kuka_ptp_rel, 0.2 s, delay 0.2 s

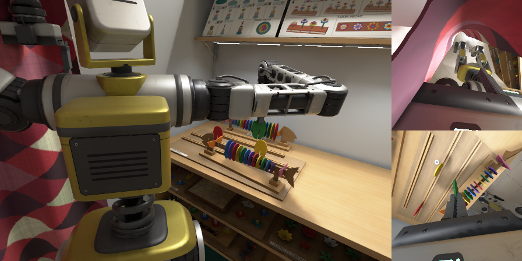R joints 88 99 -79 105 -88 99 101, 309 -509 235, 0 -1 -100, -100 7 0, 3. L joints 17 133 37 130 157 -95 52, 186 212 433, 0 0 -100, 0 -100 0, 110. Torso joints 439. Base. Camera -441 -54 520, 90 -21 -38, -21 -98 3

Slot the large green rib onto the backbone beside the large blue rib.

R: PTP_REL {A1 -0.75, A2 -5.47, A3 1.00, A4 3.40, A5 0.28, A6 0.22, A7 -3.34}
R: GRIP(0.2)
